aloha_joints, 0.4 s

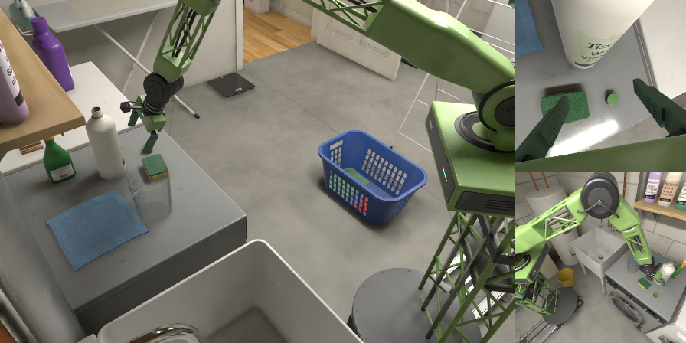R joints 5 62 91 9 -1 -59, 1053 -82 114, 47 -4 -88, 62 -70 37, 104. Torso joints 897. Base. Camera 530 935 935, 10 -74 -66, -99 -15 2
[0.082, 1.075, 1.591, 0.152, -0.021, -1.021, 1.00, 0.897, 0.000, 0.000, 0.000]

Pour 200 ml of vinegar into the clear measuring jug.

[0.074, 1.066, 1.620, -0.022, -0.083, -0.764, 1.00, 0.897, 0.000, 0.000, 0.000]
